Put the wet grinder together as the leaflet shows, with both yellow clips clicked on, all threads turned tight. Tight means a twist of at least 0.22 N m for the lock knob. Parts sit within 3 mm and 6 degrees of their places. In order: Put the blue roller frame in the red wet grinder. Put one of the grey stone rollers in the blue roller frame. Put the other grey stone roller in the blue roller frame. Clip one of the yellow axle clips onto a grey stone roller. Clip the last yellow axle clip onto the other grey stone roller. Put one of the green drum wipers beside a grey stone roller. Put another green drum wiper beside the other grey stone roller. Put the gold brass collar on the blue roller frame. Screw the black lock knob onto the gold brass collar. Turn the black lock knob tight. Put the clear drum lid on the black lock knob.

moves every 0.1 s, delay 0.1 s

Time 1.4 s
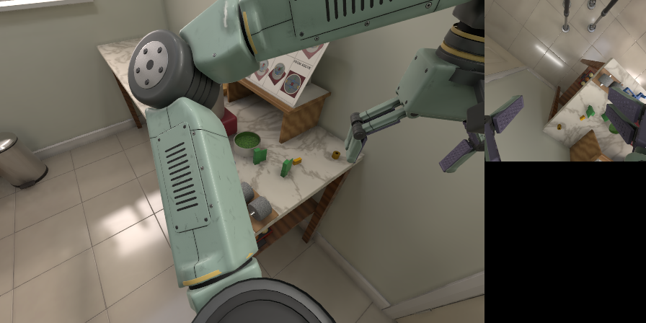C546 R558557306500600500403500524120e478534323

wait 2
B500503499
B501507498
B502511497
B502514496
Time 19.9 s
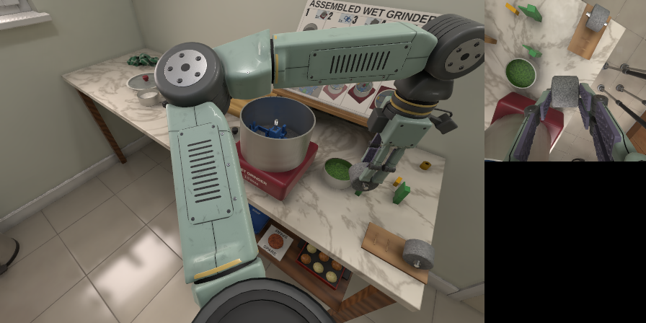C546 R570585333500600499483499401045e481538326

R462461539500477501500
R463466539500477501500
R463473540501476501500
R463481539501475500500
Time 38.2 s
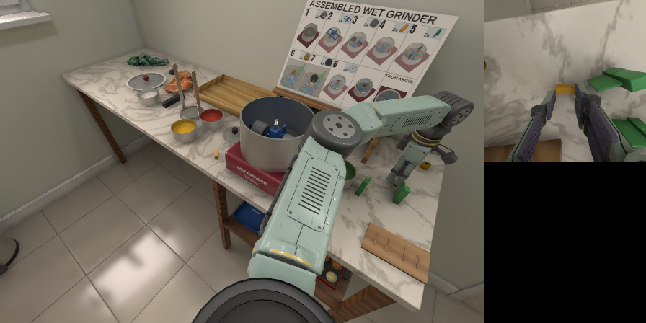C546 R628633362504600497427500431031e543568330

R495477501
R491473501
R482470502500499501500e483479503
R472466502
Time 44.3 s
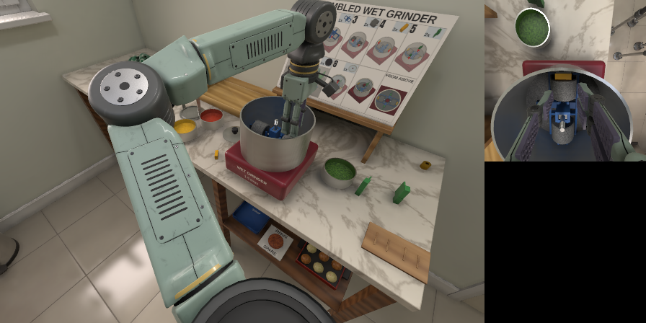C546 R535587371504600497438501421039e462543320

R454477509500490500500e481488481
R449481511500486501500
R447486512500484501500
R447491512500484500500
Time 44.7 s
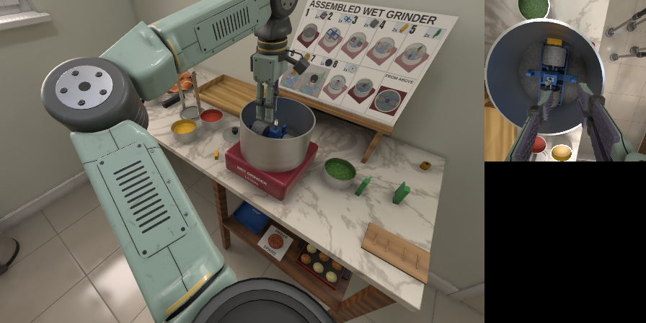C546 R516578375505600497451500413039e454539313

R447498512500484500500
R449505512500484501500
R453518513500484501500
R460530514500486501500
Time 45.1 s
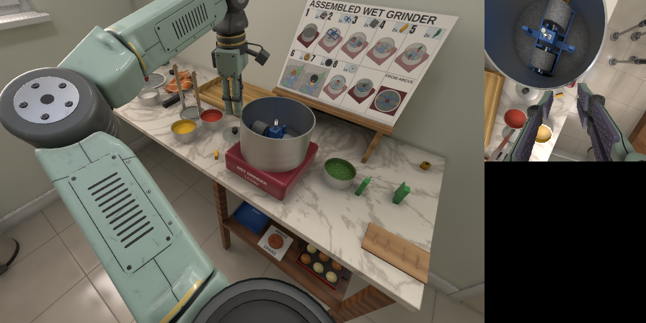C546 R494578380505600499473500404039e447539306

R465545515500489501500
R471554515500492501500
R475561515500493500500
R479560514501493500500
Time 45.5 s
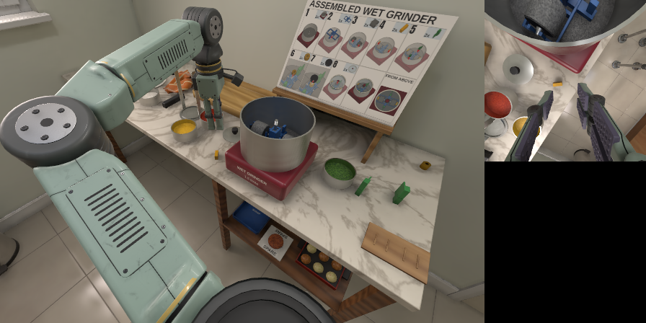C546 R480597386505600499488499401039e441547305

R483557513501493500500
R489550511501495501500
R494539508500497501500
R497527505
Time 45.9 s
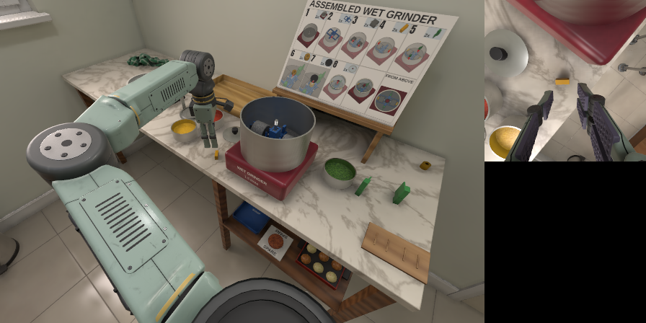C546 R474620391505600499496499400039e438559307

R499513502501499500500
R500504500
hold
hold
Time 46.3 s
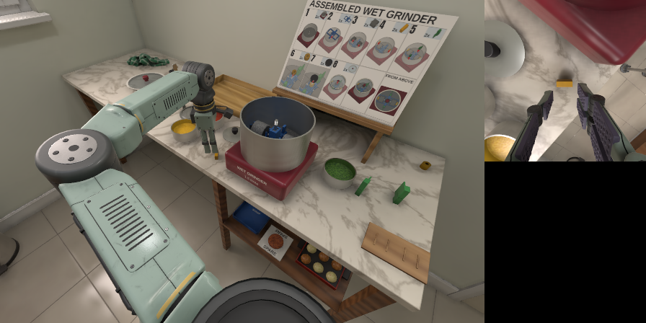C546 R473625392505600500497500400039e438563308

R501509501500500500509
R501518501
R501522501
R501518500
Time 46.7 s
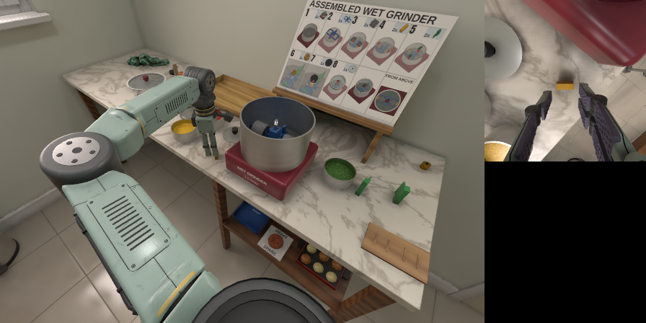C546 R474630392504600500497500400047e438564308

R501510500
hold
R500500500
hold
R500500500500500500460
R500500500500500500460
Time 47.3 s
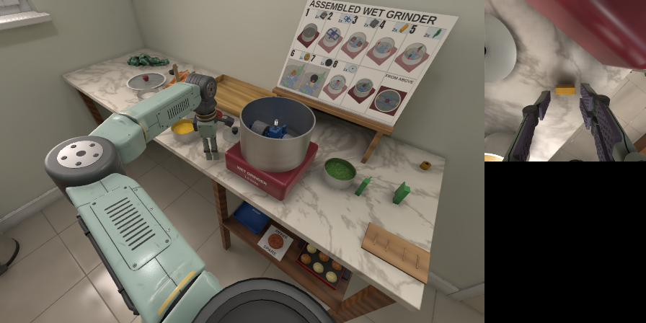C546 R474633392505600500497500400048e438567308

R500500500500500500460
R500500500500500500460
R500500500500500500463
hold
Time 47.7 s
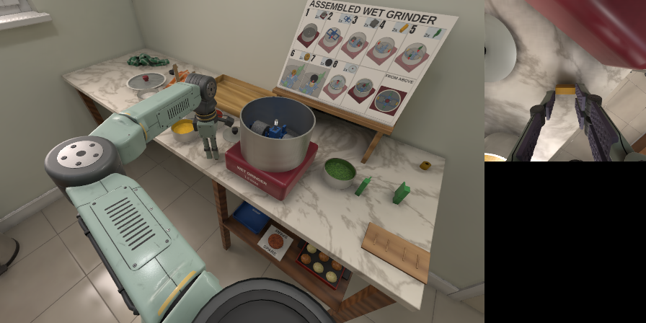C546 R474633392505600500497500400032e438567308

hold
hold
R500498500
R500487500
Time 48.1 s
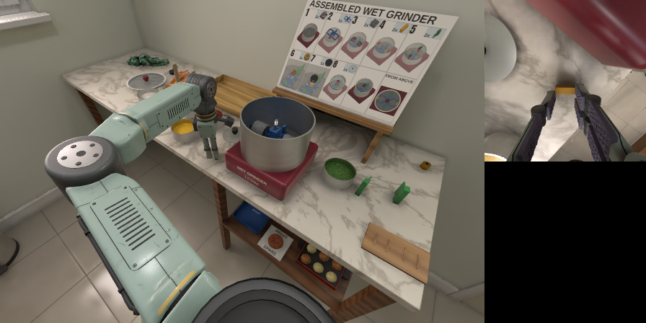C546 R474633392505600500497500400031e438567308

R500474500500499500500
R501459501500498500500
R503450501500495500500
R507441502500486500500
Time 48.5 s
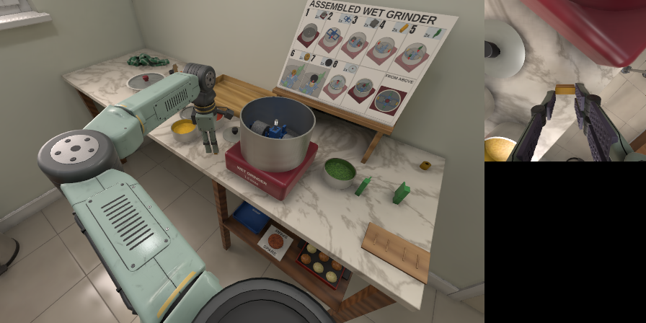C546 R474624392505600500499500400031e438562308

R510437501499476500500
R515433501499470500500
R517436500500468500500e520461501
R520444500500468500500
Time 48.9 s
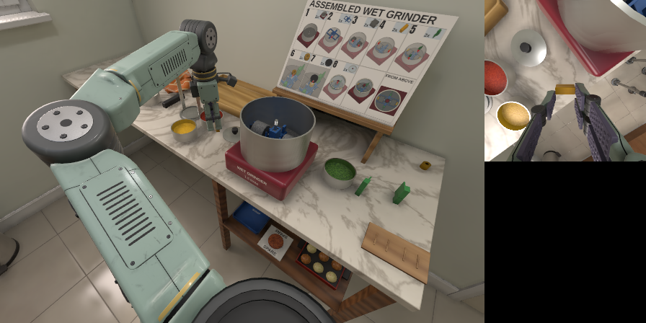C546 R478598393505600501528500404031e443549308

R520456498500468500500e517478503
R520470498500466500500e512489504
R517482498500464500500e509492503
R517487498500463500500e507498505
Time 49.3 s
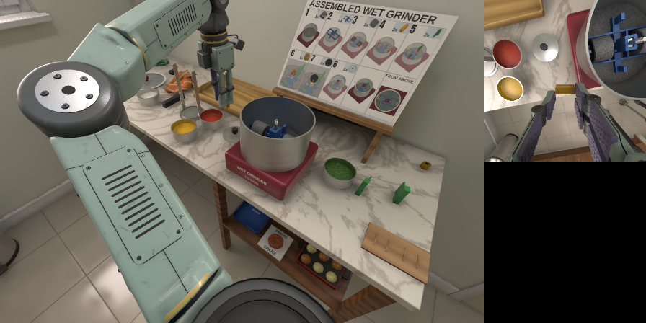C546 R486579392503600503568500427031e450538309

R518489497500462500500e508497506
R519492497500462500500e508495504
R518493497500463500500e508498506
R518495497500462500500e508499506
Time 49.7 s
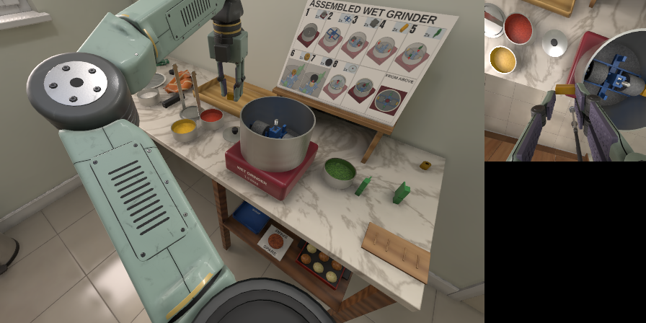C546 R494574391501600504596500472031e454536310

R518497497500462500500
R519498497500463500500e510496505
R518500498500463500500e508501507
R516503499500463500500e508501506
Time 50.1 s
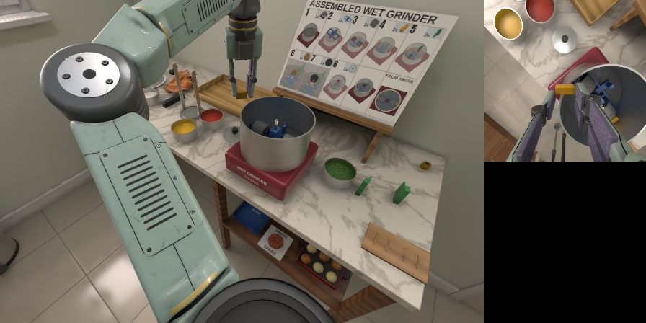C546 R501572390499600504597500526031e457535312

R516506498500463500500
R516511498500468500500e507501505
R516517500500474500500e504511510
R512525503500485499500e500517511
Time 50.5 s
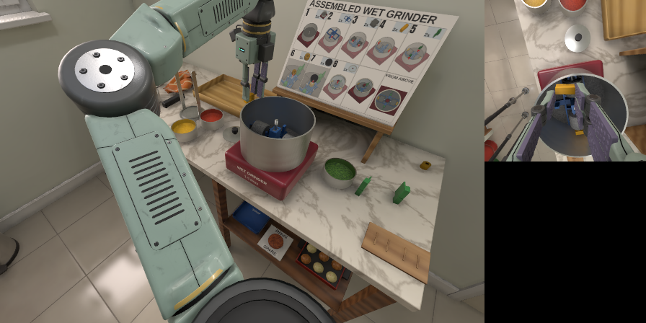C546 R508574389497600503572500569031e461535315

R510530504e498517509
R507529504
R505523504
R501513503
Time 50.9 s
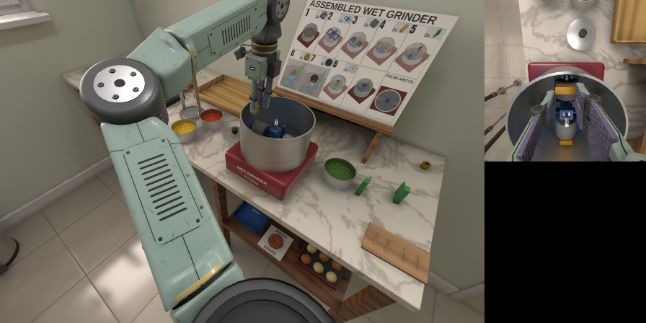C546 R513586390497600503562500578031e460542318

hold
hold
hold
R497507502
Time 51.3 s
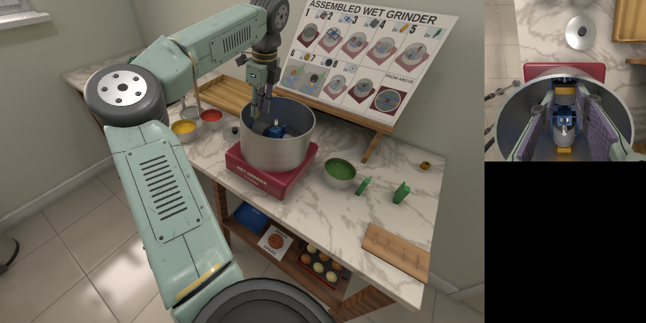C546 R513589391497600503562500578031e460543319

R494514504500501501500
R494516503
R497514502
R499512500
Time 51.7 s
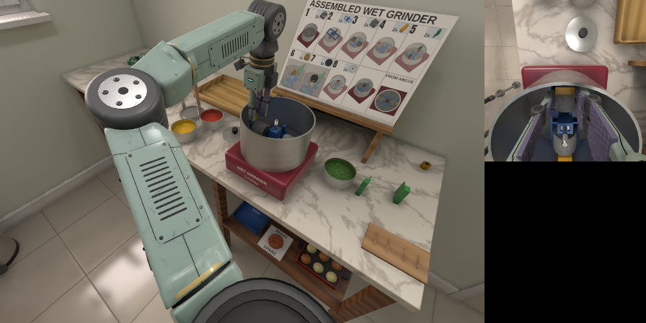C546 R511593392496600503563500578031e459545319

R500511500
R500510500
R500510500
R500513500
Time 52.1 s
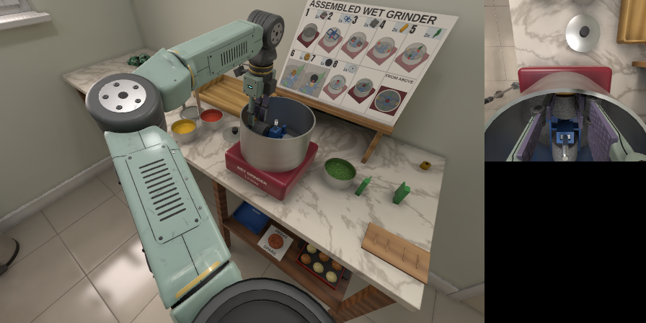C546 R511597392496600503563500578031e458547320

R500516500
hold
hold
R499509500
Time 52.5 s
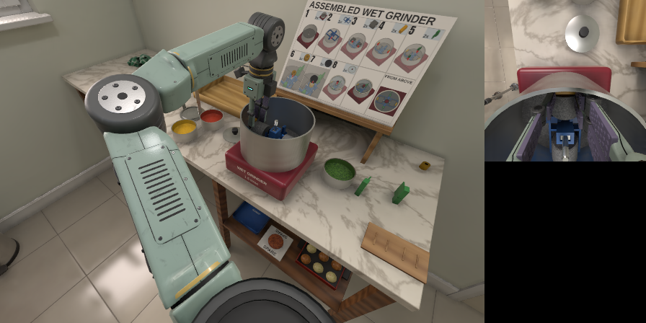C546 R511598393496600505563499578031e458547320

R499503500498499500500
R499499500
R499496500499499500500
hold
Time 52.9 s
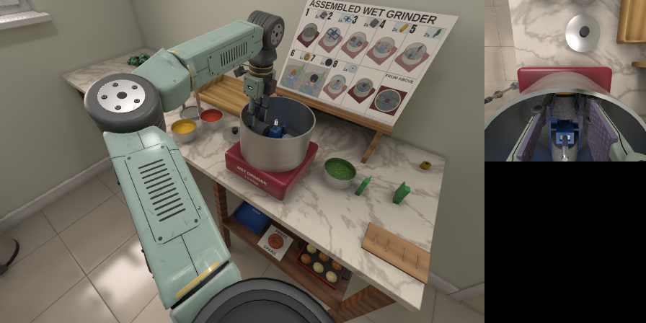C546 R511598392496600504563500578031e458547319

hold
hold
R500501500
R500503500
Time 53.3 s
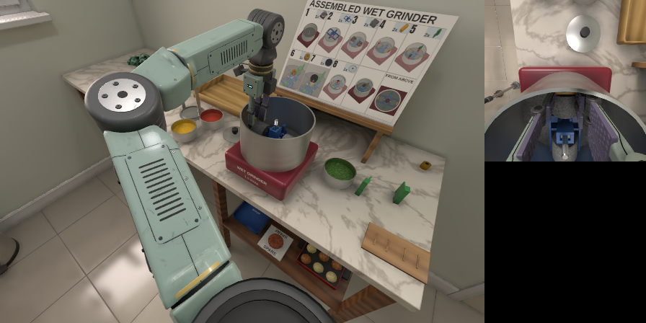C546 R511597392496600503562500578031e458546319

R500503499
R500502499
hold
R500501500
